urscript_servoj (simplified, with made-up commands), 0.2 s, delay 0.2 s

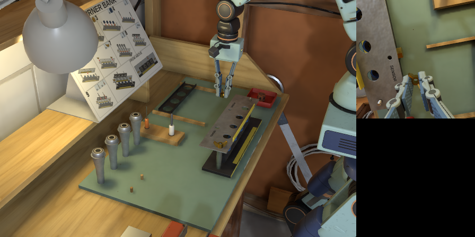R joints 4 24 -4 120 3 36 -104, 439 -50 139, 1 0 -100, 100 8 1, 14. Torso joints 378. Base. Camera 55 1199 835, 34 -78 -53, -91 -41 2
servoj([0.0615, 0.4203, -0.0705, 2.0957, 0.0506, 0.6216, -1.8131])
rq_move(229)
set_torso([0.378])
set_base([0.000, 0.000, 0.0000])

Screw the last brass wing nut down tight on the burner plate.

servoj([0.3314, 0.3183, 0.1434, 2.2229, -0.0722, 0.6077, -2.6505])
rq_move(255)
